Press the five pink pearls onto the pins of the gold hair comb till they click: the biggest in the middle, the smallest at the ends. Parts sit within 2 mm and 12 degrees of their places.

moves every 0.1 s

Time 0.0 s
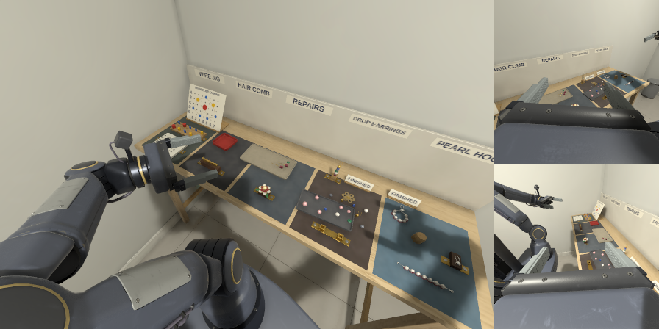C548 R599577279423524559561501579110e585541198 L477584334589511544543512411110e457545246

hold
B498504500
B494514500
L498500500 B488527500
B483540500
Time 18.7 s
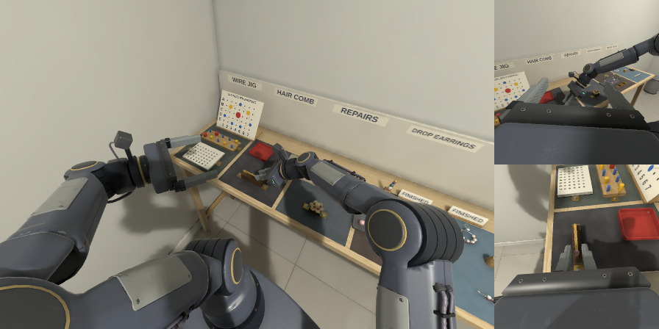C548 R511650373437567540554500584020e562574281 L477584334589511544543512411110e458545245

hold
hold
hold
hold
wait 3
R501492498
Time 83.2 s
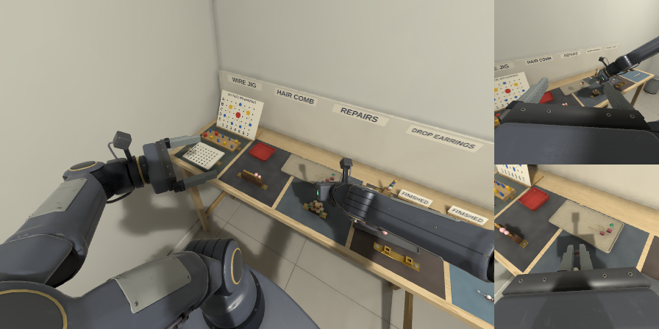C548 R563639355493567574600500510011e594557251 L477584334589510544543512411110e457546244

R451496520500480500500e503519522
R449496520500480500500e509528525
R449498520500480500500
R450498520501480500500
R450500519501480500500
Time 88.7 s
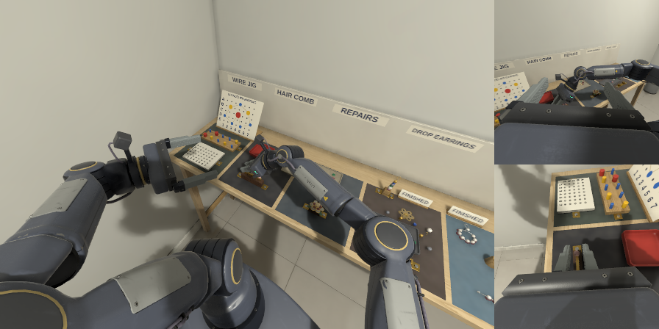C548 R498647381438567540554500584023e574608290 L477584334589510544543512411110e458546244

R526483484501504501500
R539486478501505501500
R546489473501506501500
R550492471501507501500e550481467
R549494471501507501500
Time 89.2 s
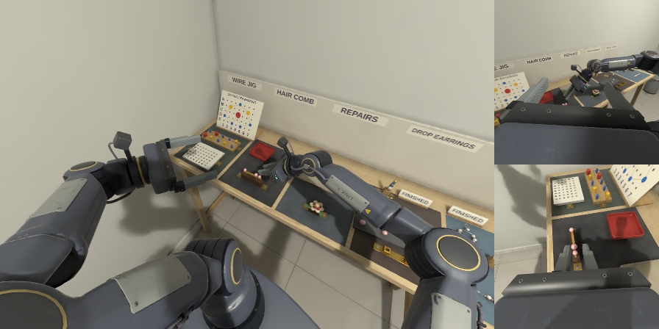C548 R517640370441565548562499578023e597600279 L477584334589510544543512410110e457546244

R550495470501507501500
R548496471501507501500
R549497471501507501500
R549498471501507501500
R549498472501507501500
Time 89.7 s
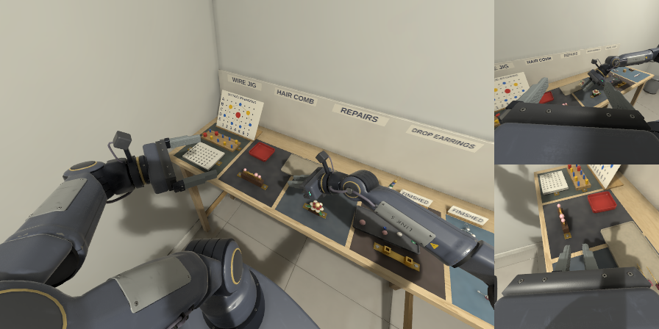C548 R543639356447563557572499569023e617594257 L477583334589510544543512410110e457546244

R549499472501507501500
R550500472501506501500
R549501472501506501500
R549502472500507501500
R548502472500507501500
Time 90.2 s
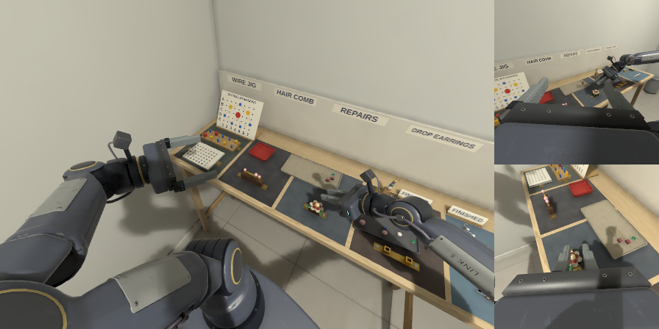C548 R569639341453561564580499560023e629595233 L477583334589510544543512410110e457546245

R550503472501507501500
R549505473501507501500
R549506473501507501500
R550507474501507500500
R549509475501507500500
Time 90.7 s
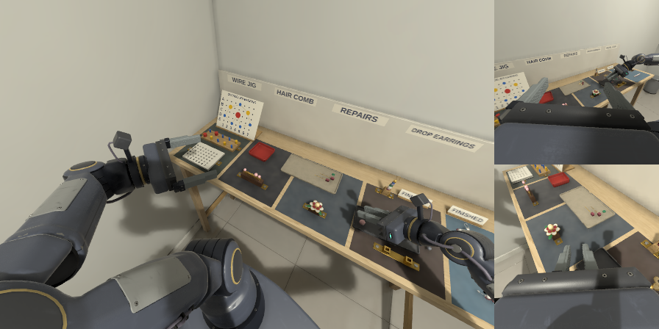C548 R595642327461559571587499549023e634602209 L477583334589510544543512410110e457546245

R548512476501507501500
R542515480501506501500
R535516485501505501500
R523517492501504500500 L499500500
R512516498500503500500
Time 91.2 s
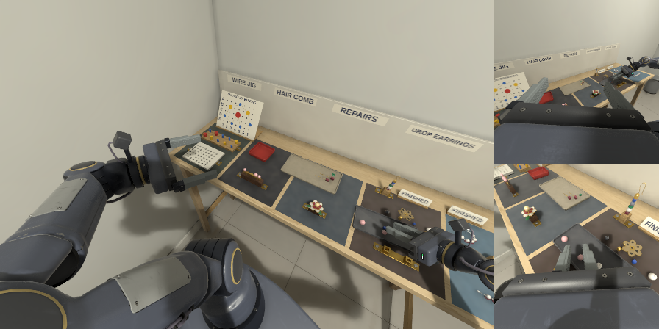C548 R615649318468557575592500540023e634612196 L477583334589510544543513411110e457546245

R504511501
R501505501
R499502501
hold
hold
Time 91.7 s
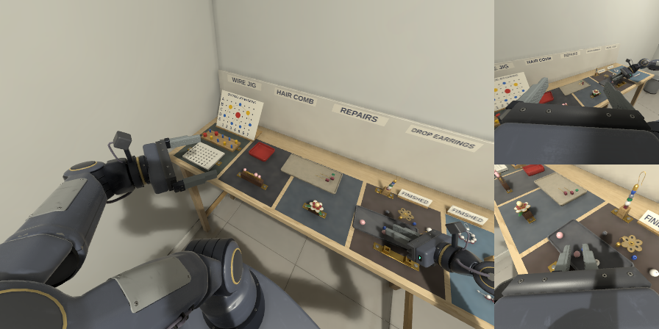C548 R616653318469557576592500538023e634613196 L477583334589510544543512411110e457546245

R499499499
hold
hold
hold
R498500500
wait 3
R499505502500500500497e500498503
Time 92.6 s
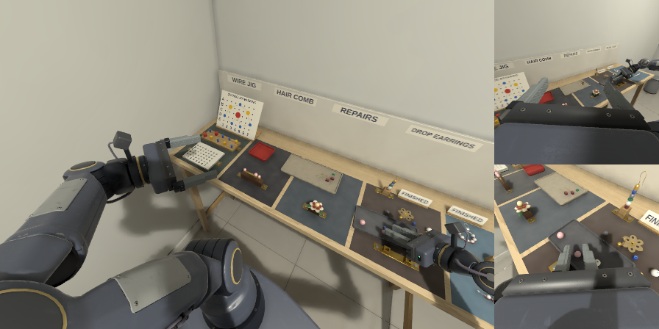C548 R616653318469557576592500538023e634613196 L477583334589510544543512411110e457546245

R498511503e501502504 Le502499501
R497514503
R498512502
R498510501
R499505501
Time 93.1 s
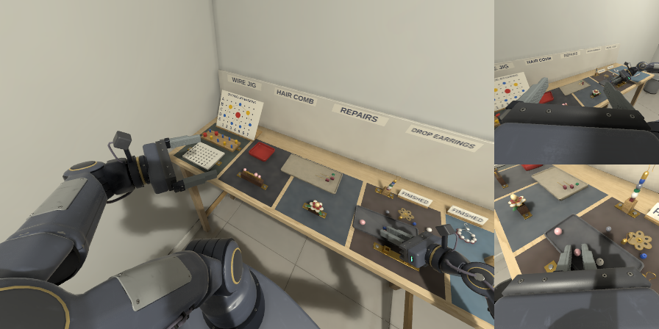C548 R615659320469557576592500538020e634615198 L477583334589510544543512411110e457545245

R499502501
hold
hold
R500499499500500500493
hold
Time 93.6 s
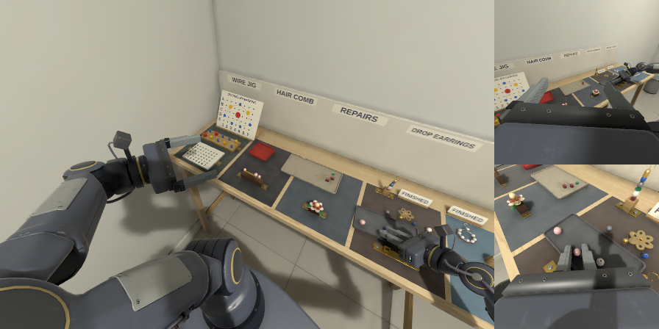C548 R615660320469557576592500538020e635616198 L477583334589510544543512411110e457545245

hold
hold
R499499500
R499497500
R499494500
R499493500498499498500
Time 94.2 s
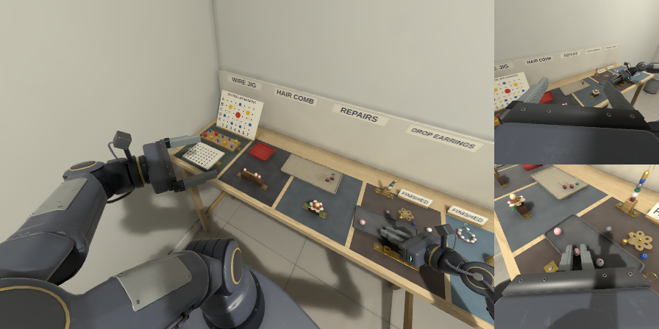C548 R615659320469557576592500538014e634615198 L477583334589510544543512411110e457545245

R498493501496497496500
R498494503494496494500
R498496504492495492500
R498498504490493490500
R497498505488492489500
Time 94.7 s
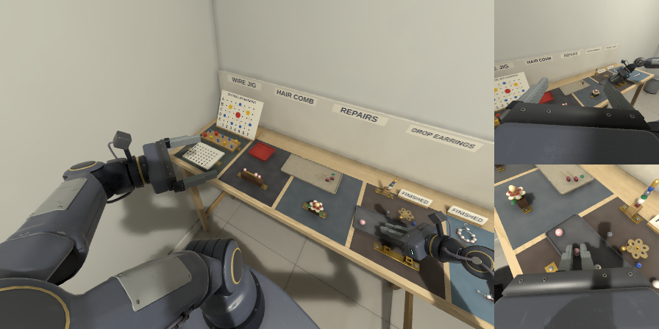C548 R615657322470570565589495546014e634606206 L477583334589510544543512411110e457545245

R497498505488491488500
R497499505488491488500
R497500505488492488500
R497499505487492488500
R497499505487491488500
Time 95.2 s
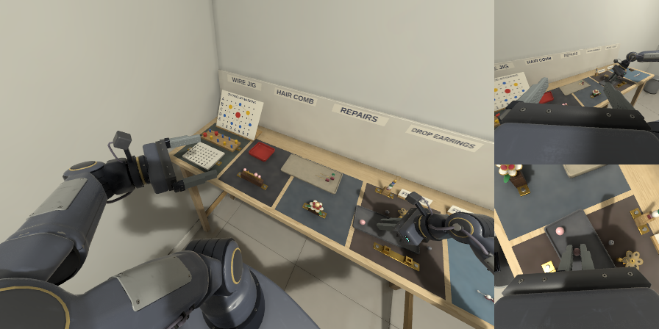C548 R613656324477586546579489560014e631594222 L477583334589510544543512411110e457545245

R498500504488491488500
R498501504488492488500
R498501504488492488500
R497501505488492488500
R497501505488491488500
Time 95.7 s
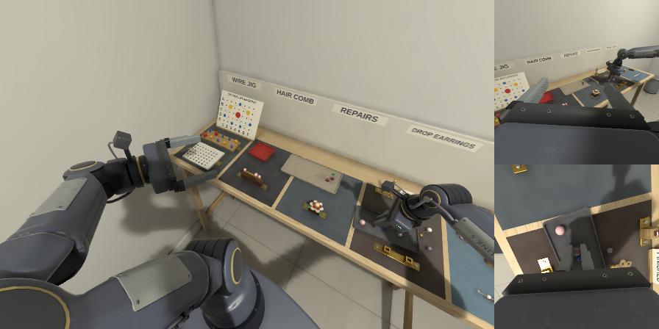C548 R612657327493598520565489575014e625589238 L477583334589511544543512411110e458545245

R497501504487491488500
R498502504487492488500
R498502504488492488500
R498502504488492488500
R497503504489492489500
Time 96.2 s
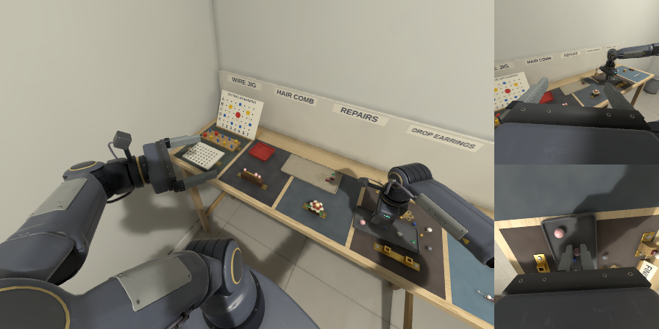C548 R612658329511599500552494585014e616587254 L477583334589511544543512411110e458545245

R498503503491494491500
R499503502494495493500
R499503501496497495500
R499502500497498497500
R499502499
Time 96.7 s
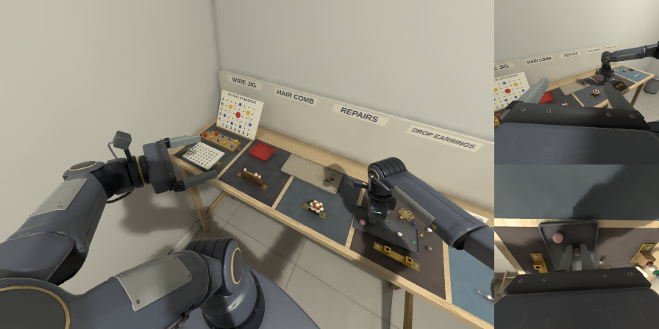C548 R611660331525596489544500590014e610588262 L477583334589510544543512411110e458545245

R500502499
R500503499
hold
R500500499500499500500
hold
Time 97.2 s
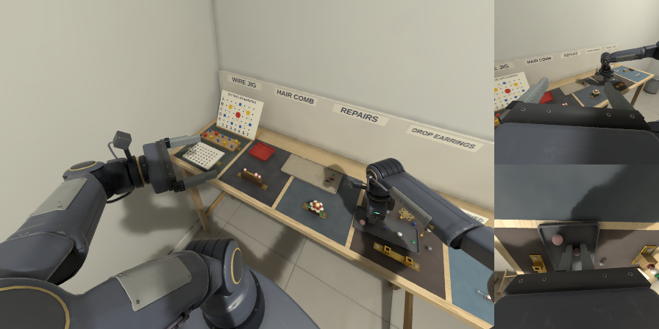C548 R611661331525596488543500590014e610588263 L477583334589510544543512411110e458545245

hold
R500500499
hold
hold
hold
R500499499500500500508
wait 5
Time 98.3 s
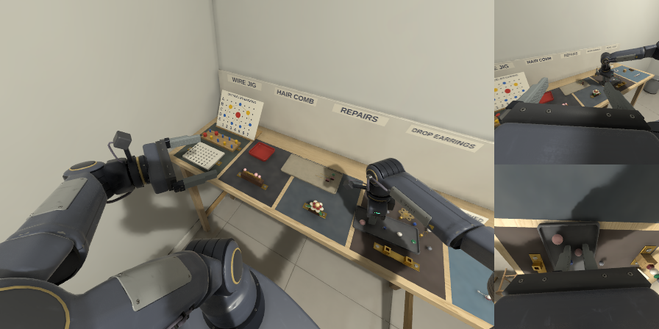C548 R611661331525596488543500590022e610588263 L477583334589510544543512411110e458545245

hold
R499496499
R500493499501500501500
R502490499503500507500
R504491498506501513500
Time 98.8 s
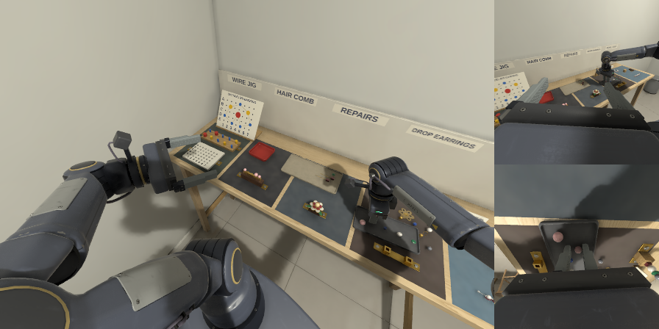C548 R611659331521597490543500590022e611588261 L477583334589510544543512411110e458545245

R504493499508501517500
R502496500508500516500
R501497500505499510500
R500498499502500504500
R499499499501500501500
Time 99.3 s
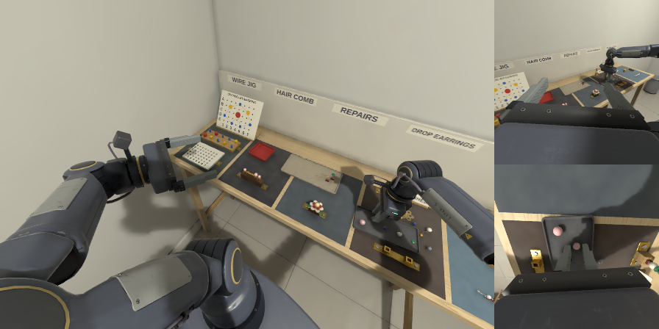C548 R612657331500600500543500590022e618590254 L477583334589510544543512411110e457545245

hold
hold
R499499499500516500500
R499499499500532500500
R499499499500544500500
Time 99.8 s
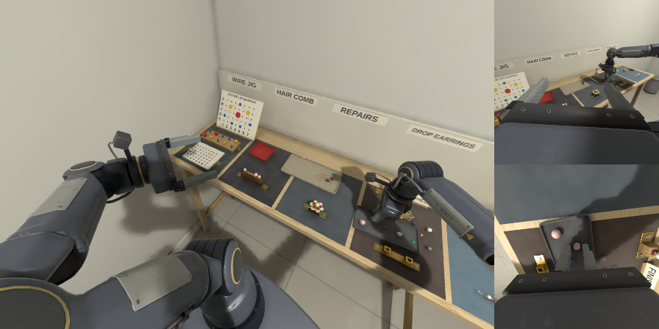C548 R612657331500600500562500579022e617589253 L477583334589510544543512411110e458545245

R500500499500549500500
R500500499500552500500
R499499499500554500500
R499498499500553500500
R500499499500553500500
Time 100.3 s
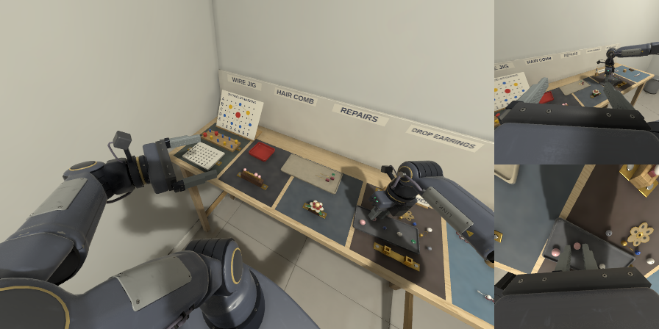C548 R612657331500600500600500508022e615585254 L477583334589510544543512411110e458545245

R500499499500554500500
R500499500500553499500
R500499499500550499500
R499500499500545500500
R499499499499527502500
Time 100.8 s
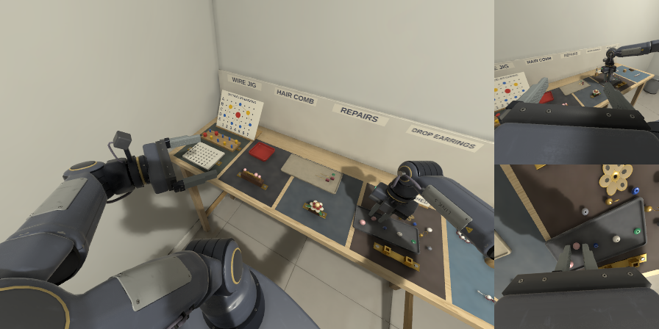C548 R612657331500600499561500420022e612581255 L477583334589510544543512411110e458545245

R500499500498511504500
R501500499496502506500
R500501499495500508500
R500501500494499510500
R500501500493499512500
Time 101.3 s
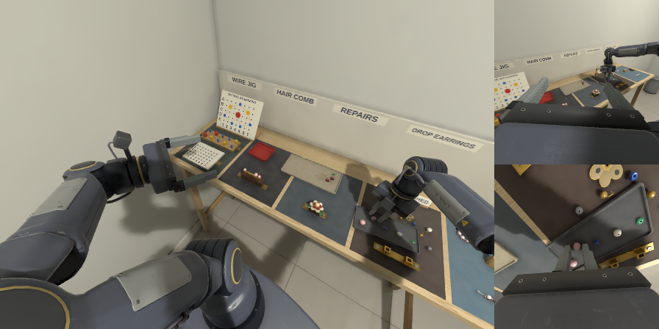C548 R613658331488599492553500415022e612587259 L477583334589510544543512411110e458545245

R500500500493500511500
R500500499494500509500
R499500499496500507500
R500500499497500505500
R500499499498500503500
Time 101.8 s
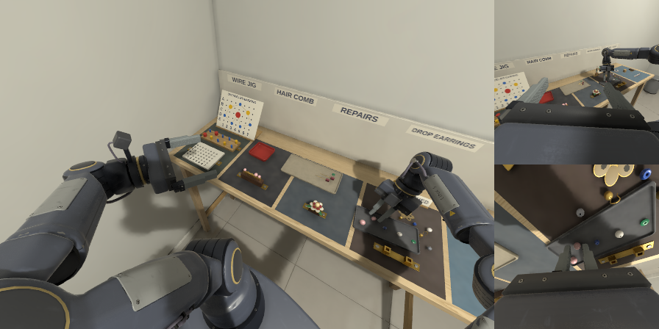C548 R613658332472595483553500415022e610595266 L477583334589510544543512411110e458545245

hold
hold
R500502499499502501500
R501505499498504503500
R501507499498504503500
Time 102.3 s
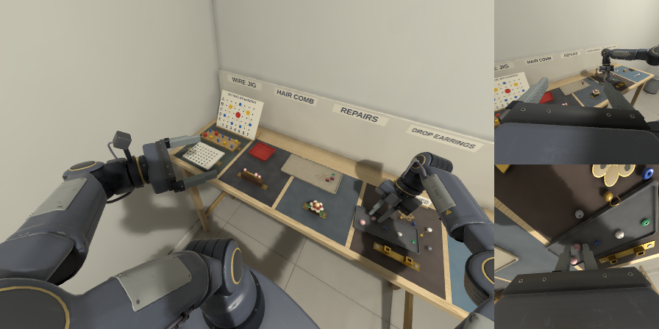C548 R613659332469593482551500414022e610598267 L477583334589510544543512411110e458545245

R501506499499503502500
R500503499500502501500
R500502499
hold
hold
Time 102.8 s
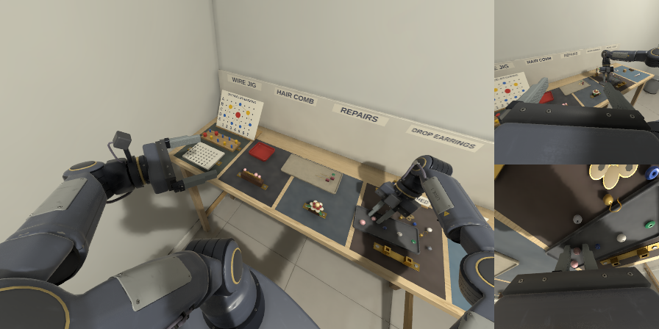C548 R613661332466592482548500412022e610600268 L477583334589510544543512411110e458545245

R500499499500500500491
hold
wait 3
R499499499500500500497
hold
R499498499
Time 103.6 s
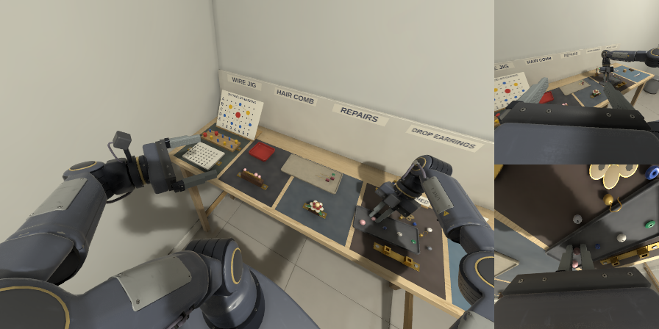C548 R613661332466592482548500412014e610600268 L477583334589510544543512411110e458545245

R500497499500500499496
R500496499502500497508
R500496499503500495500
R500496499505500492500
R500497499507500489500
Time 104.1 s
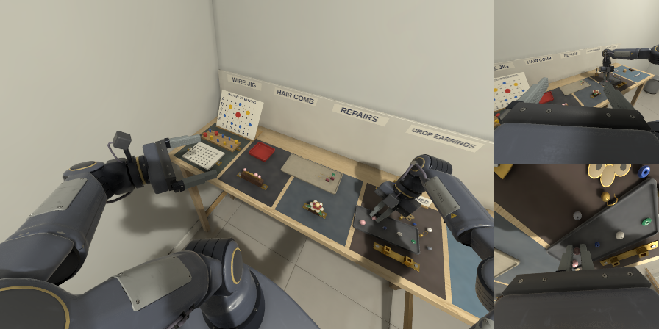C548 R613660332475596487548500412014e611595264 L477583334589510544543512411110e457545245

R500497499509499486500
R500497499509499484500
R500497499510500483500
R500497499510500483500
R500497499511499483500
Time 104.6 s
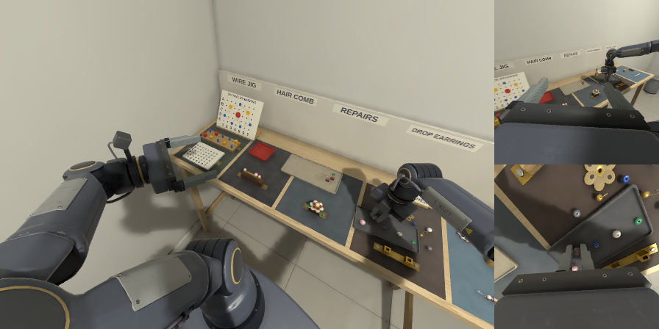C548 R614659332504600503549501413014e612581255 L477583334589510544543512411110e458545245

R500498499510499483500
R500498499510499483500
R500498499510499483500
R499498499510500483500
R499498499510500483500
